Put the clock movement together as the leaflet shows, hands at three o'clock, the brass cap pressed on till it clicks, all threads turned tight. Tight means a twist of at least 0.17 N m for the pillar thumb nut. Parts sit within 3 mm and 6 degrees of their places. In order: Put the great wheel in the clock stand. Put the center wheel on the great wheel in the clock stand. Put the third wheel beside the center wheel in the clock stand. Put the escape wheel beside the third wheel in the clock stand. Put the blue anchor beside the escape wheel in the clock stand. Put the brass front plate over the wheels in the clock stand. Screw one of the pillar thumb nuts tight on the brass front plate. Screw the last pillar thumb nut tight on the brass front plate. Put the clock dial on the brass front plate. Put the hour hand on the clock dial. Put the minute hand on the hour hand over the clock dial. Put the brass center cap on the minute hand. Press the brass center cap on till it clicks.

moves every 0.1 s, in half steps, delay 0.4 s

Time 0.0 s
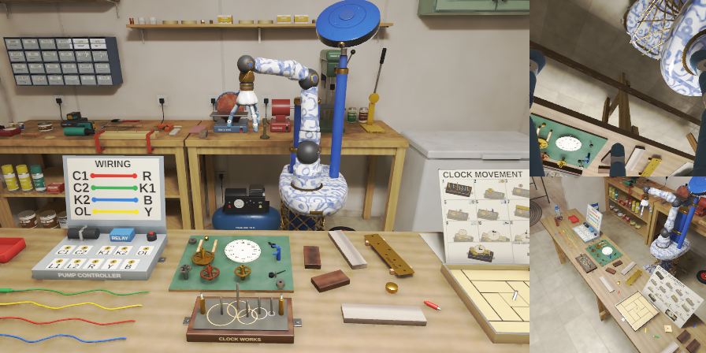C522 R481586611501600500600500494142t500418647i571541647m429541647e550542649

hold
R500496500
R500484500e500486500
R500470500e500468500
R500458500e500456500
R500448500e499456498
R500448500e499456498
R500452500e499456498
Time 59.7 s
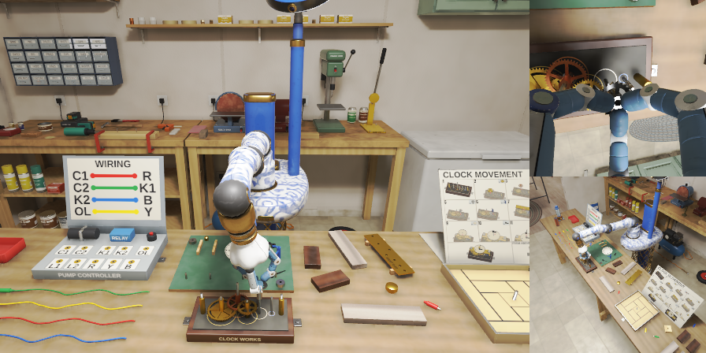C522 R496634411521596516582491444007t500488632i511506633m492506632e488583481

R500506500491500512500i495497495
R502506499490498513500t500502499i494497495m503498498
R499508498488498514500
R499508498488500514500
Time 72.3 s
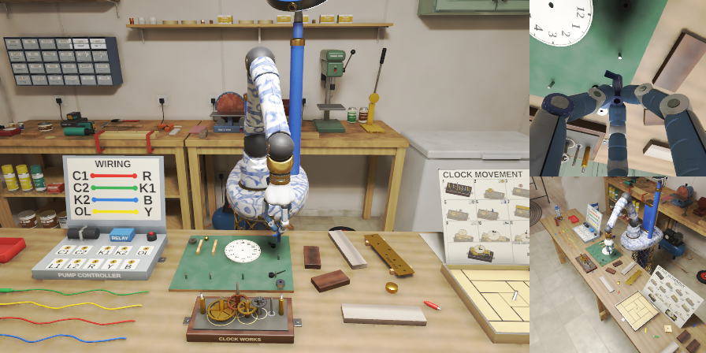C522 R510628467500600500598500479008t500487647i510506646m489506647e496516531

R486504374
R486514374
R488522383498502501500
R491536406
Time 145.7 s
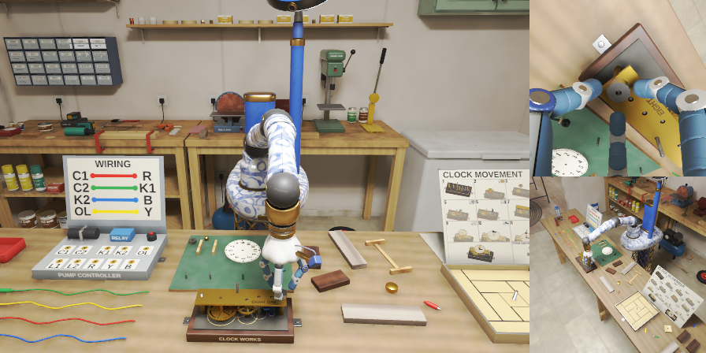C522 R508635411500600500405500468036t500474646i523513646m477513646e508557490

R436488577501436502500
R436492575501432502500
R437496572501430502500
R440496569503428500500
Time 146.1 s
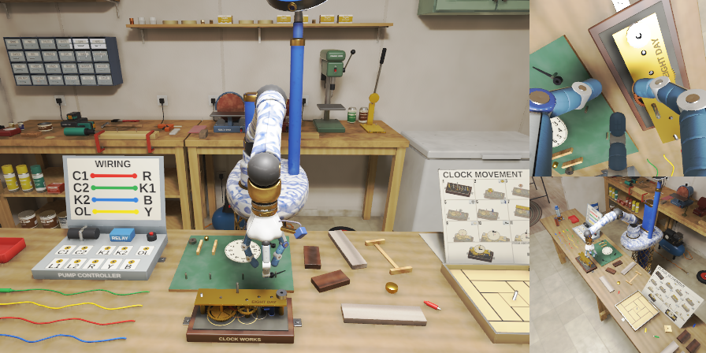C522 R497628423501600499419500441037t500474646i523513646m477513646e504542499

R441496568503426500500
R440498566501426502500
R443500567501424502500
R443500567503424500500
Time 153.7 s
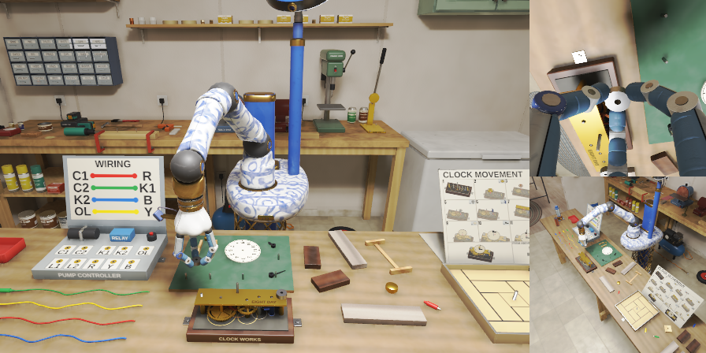C522 R457629426500600501565499576020t500482646i515509646m484509646e469543502

R501514494
hold
hold
hold
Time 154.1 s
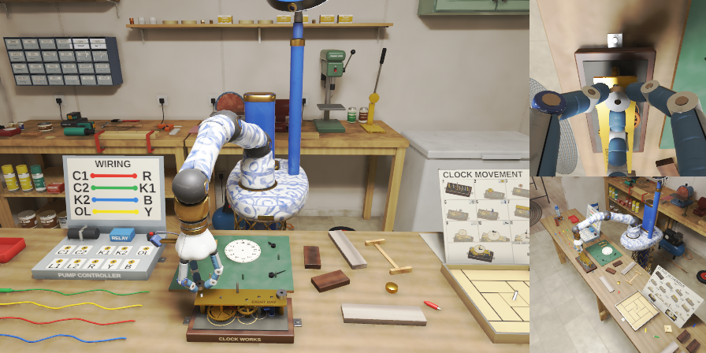C522 R460635411500600501553499585020t500482646i515509646m484509646e471559491

R500498503
R501496504
hold
hold
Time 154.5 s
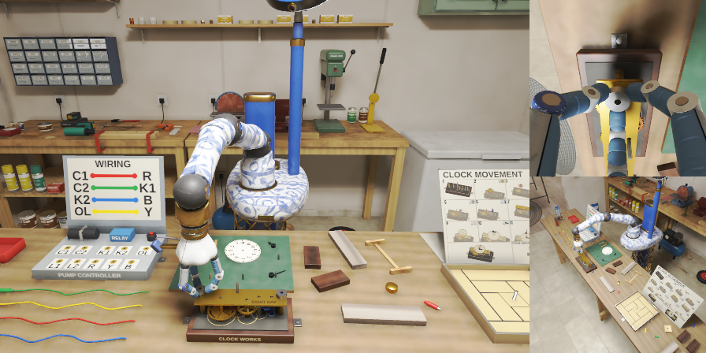C522 R461637411500600500552500585020t500482646i515509646m484509646e471561490

hold
hold
R501500502
hold
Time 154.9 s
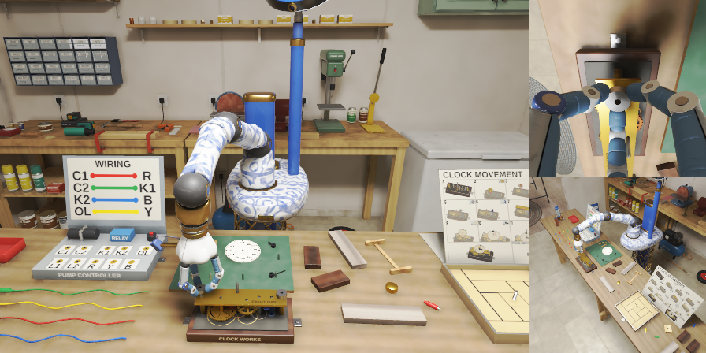C522 R461636411500600500552500585020t500482646i515509646m484509646e471560491

R501502502
R500506500
R500506500
R500506500
R500506500
R498508501
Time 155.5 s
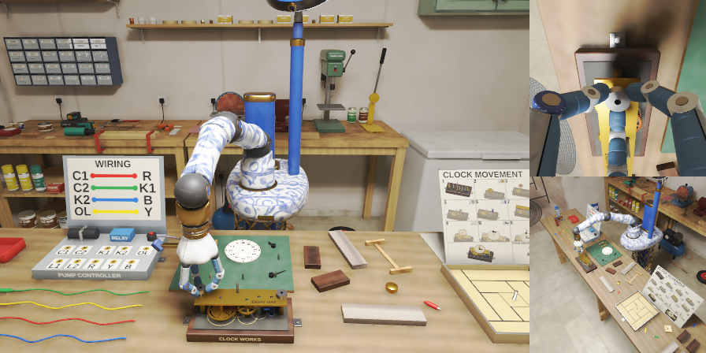C522 R461637411500600500552500585020t500482646i515509646m484509646e471559491

hold
hold
R498502501500514500500i492494496m512495494
R500502500500534500500
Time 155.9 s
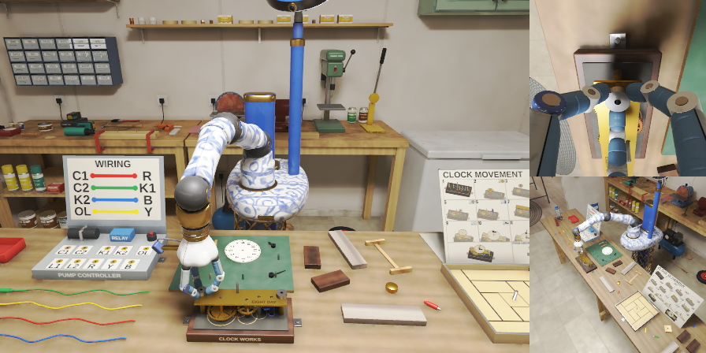C522 R461638411500600500552500585020t500482646i515509646m484509646e471560490

R501500502500558500500
R500500503500578500500i491496496m510494495
R501502502500596500500
R501502502502606499500
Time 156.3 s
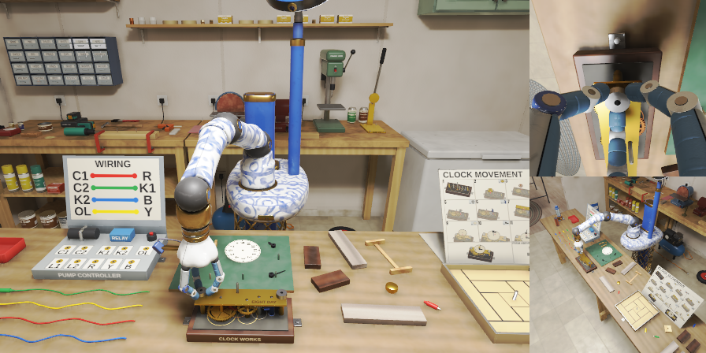C522 R461639411500600500561500579020t500482646i516508646m484510646e471560490

R501502502500612497500t500508496i490498497
R503502500499612498500
R503500500500612500500m509493495
R502500499502614499500i490498496
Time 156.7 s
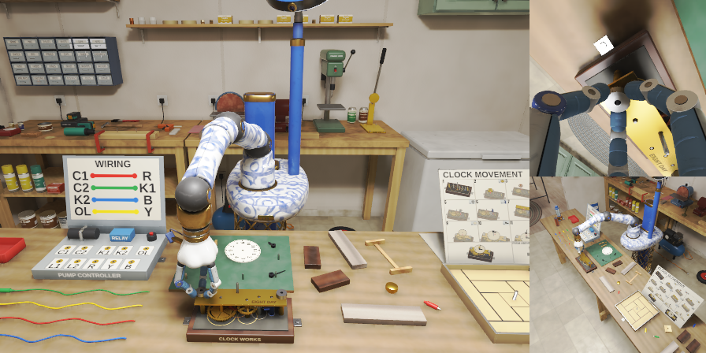C522 R461639411499600500594501535020t500482646i516507646m484510646e473559490

R502502499502614499500
R502502499500612500500
R502502499500612500500
R502500499499614498500
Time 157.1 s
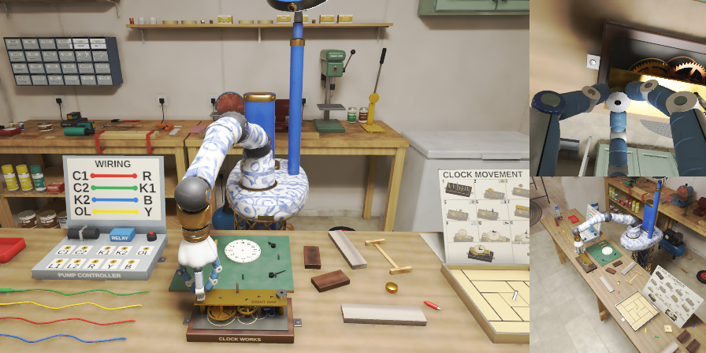C522 R461639411500600501584500446020t500482646i516508646m484509646e477560489

R500500497499614498500
R500502497500612500500
R500502497500612500500
R500502497500612500500
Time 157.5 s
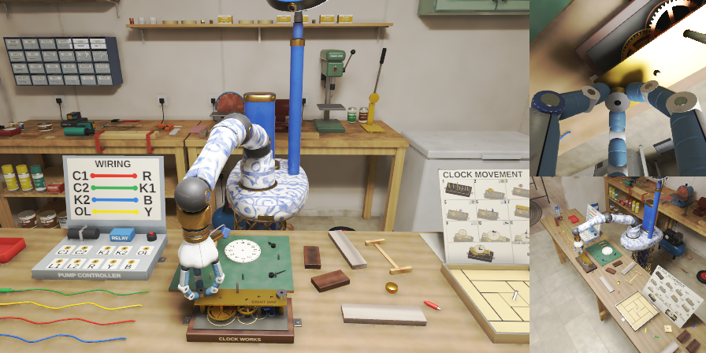C522 R461639411500600501528500404020t500482646i515509646m483509646e479560489

R499500498500614500500e522504496
R499500498500612500500
R499502498500614500500
R500502500500614500500
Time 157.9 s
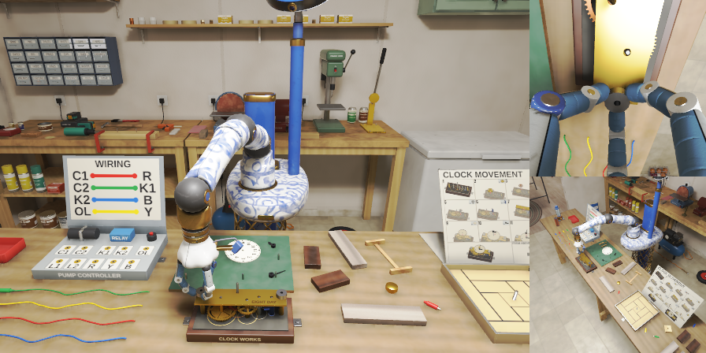C522 R461639411501600500449500414020t500482646i514509646m483509646e482561488

R500502500500614500500i493496497m511495495
R500502500498612501500
R498502501498614501500
R498502501500614500500
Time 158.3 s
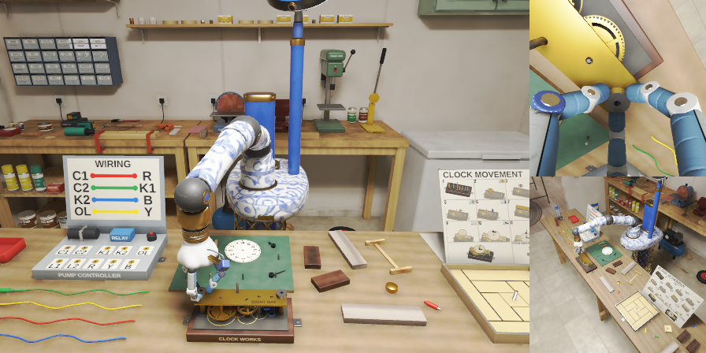C522 R461639411500600500402501479020t500482646i514509646m483509646e485562487

R498502501499612498500
R501502502500610500500t500507497i490496496m510493495
R501502502500598500500
R501502502500576500500
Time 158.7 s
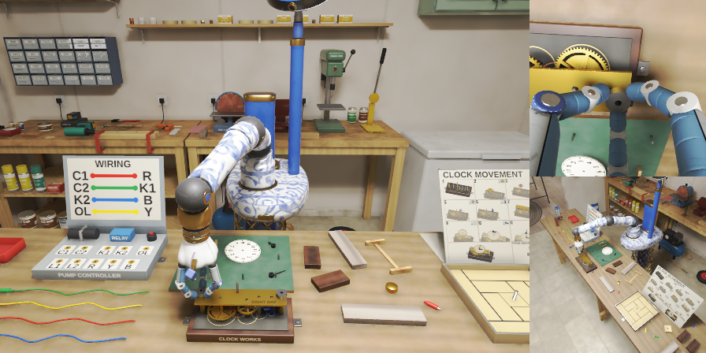C522 R461639411500600500418500557020t500483645i516509646m484510646e488562487

R500502503500544500500
R501502502
R501502502502502499500
hold
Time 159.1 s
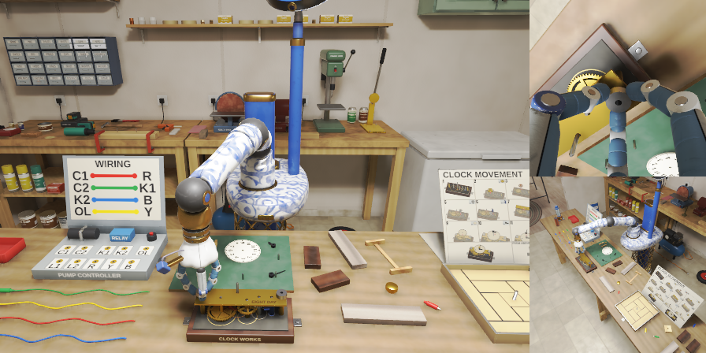C522 R461639411500600500477500597020t500483646i516509646m484509645e491563486

hold
Rt500506498i492498497m507496497
R500502500500496500500t500502499i497499499m502499499
R500502500500486500500t500499500i501500500m499500500
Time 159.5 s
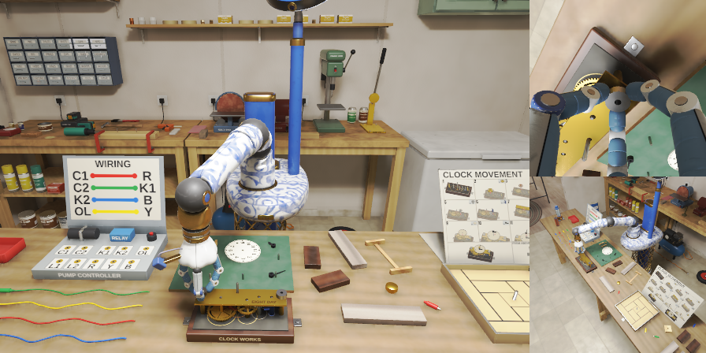C522 R461639411500600500491500600020t500482646i516509646m484509645e491564486

R501502502500472500500t500499500i501501500m499501500
R500502500500448500500t500498500i502501500m499501500
R500500500500424500500t500498500m499501500
R499498498500404500500
R500498500500392500500
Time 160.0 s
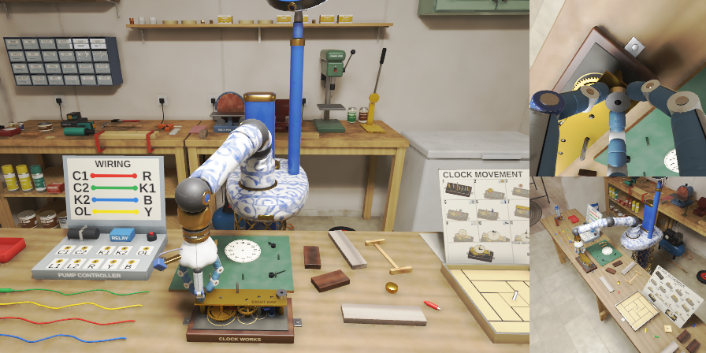C522 R461639411500600500484500599022t500481646i517509647m483509646e491564486

R500498500500386500500i501501500
R499500498500386500500i502501500
R499498498500386500500m499501500
R500500500500384500500e491498502
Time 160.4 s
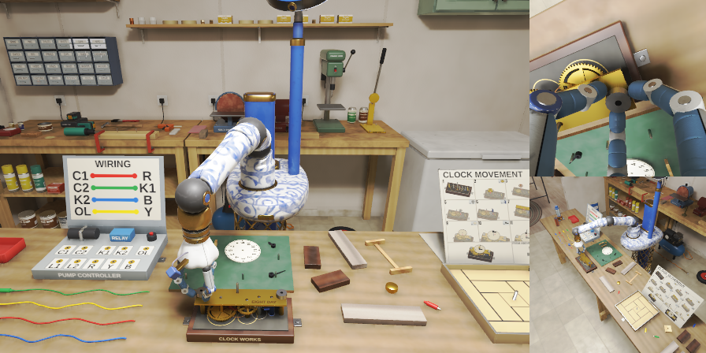C522 R461639411500600500433500574026t500479646i518510647m482510646e489563486

R501500502500384500500
R503500500500386500500t500499500
R500498500500386500500m500500501
R500498500500386500500
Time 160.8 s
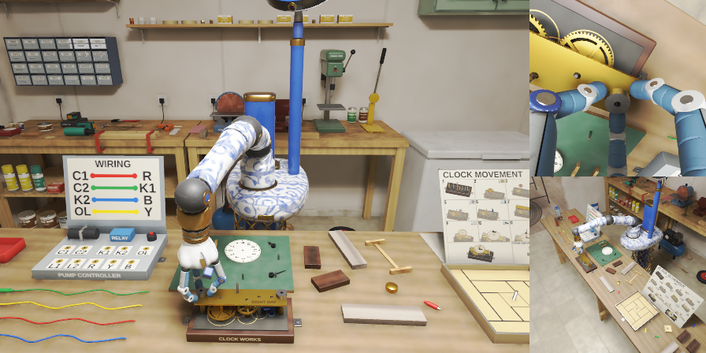C522 R461639411500600500401500489028t500479646i520511647m481511646e486561487

R500500500501384502500m500500501
R498500501501386502500t500499501
R500500500500386500500
R501498502500384500500
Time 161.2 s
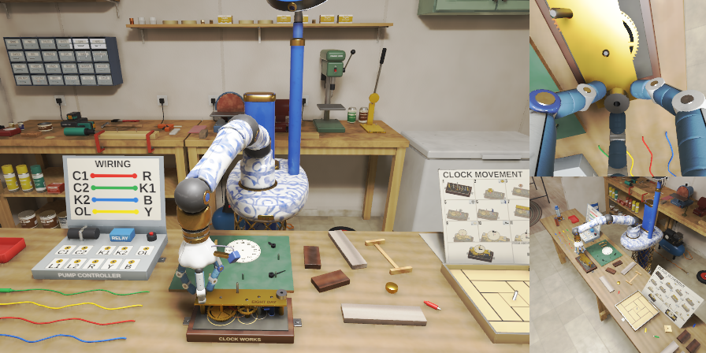C522 R461639411501600500433500426029t500478646i520511647m481511646e484561488

R501500502500386500500
R500500503500386500500
R498500501500386500500
R498500501501384502500
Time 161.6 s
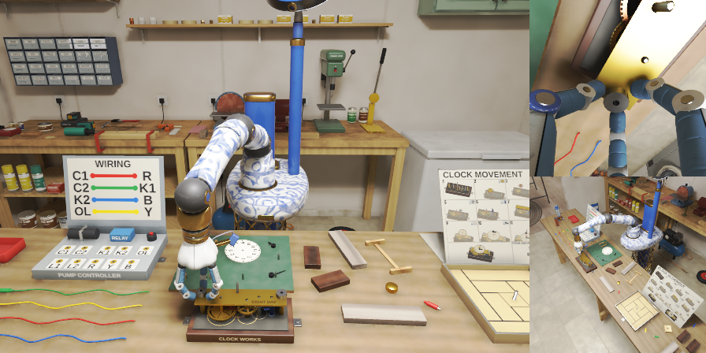C522 R461639411500600500510500400029t500477647i520511647m481511647e481560488

R498500501501386502500m499501500
R498500501500386500500
R498500501500384500500
R498500501500384500500
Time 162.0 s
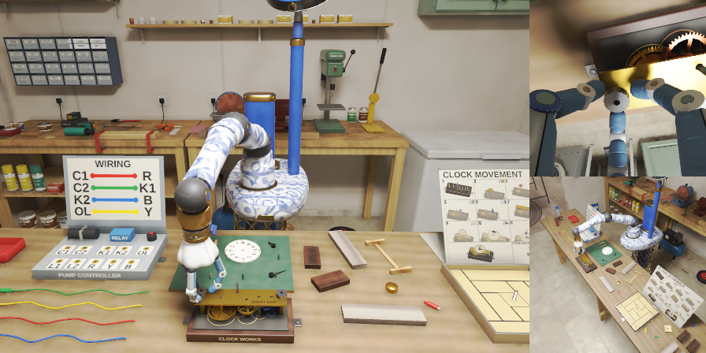C522 R461639411500600500586500449029t500477647i520511647m481511647e477560489

R500500500500386500500
R500498500500388500500
R498498501498402501500
R500500500498424501500
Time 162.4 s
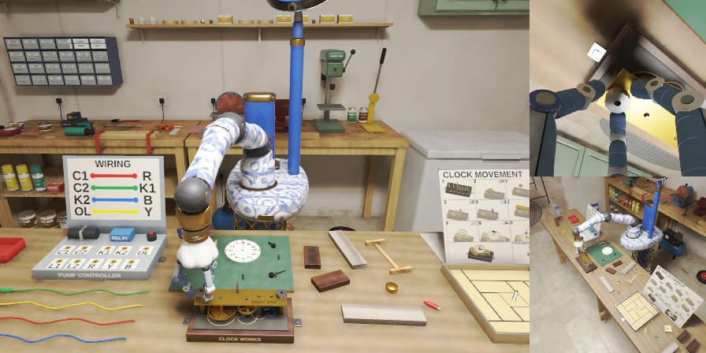C522 R461639411500600500598500520030t500477647i520511647m480512647e474560490

R500500500500456500500
R500500500
hold
hold
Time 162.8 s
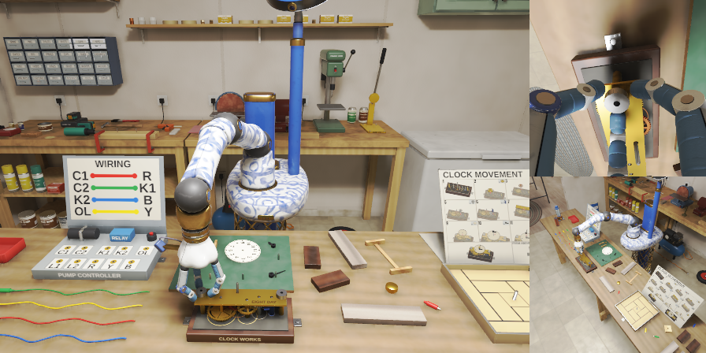C522 R461639411500600500559500581030t500477647i520511647m480512647e471560490

R502496499t500504500i497499500m503498500
R502494499t500506500i496498500m505497500
R502494499t500506500i496498500
R500496500500504500500t500506500i496497500m505497500
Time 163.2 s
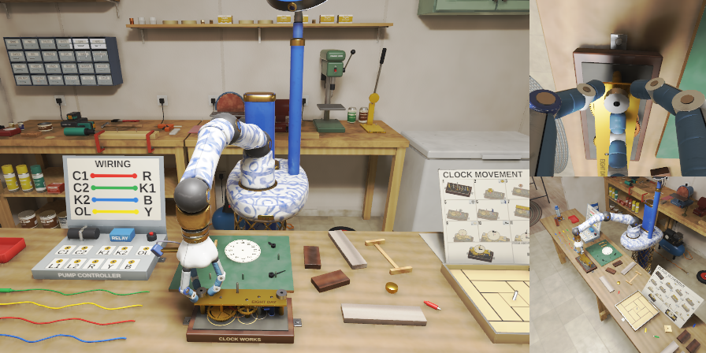C522 R461639411500600500547500588030t500477647i520511647m480512647e470560490

R500498500500516500500t500501499i495497500m501499499
R500500500500534500500t500505498i496498498m505496497
R500500500500560500500t500508496i492496495m510494495
R500500500500584500500
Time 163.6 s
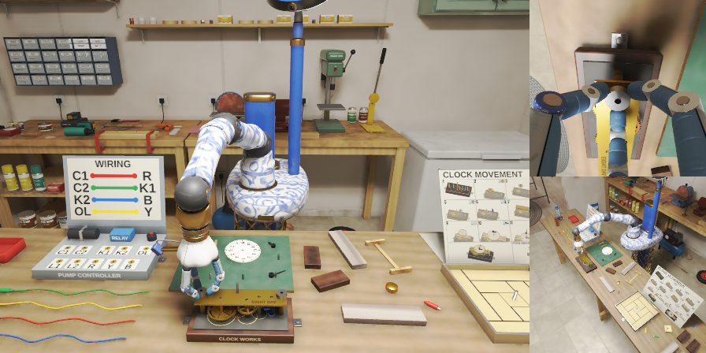C522 R461638411500600500548500588023t500481648i517510647m483510648e471560490

R500500500500600500500i491496496m509494496
R500498500500608500500t500508496i489496495m509492495
R500498500500612500500t500509496i488496495m510492495
R500498500500614500500i487496494m510491494
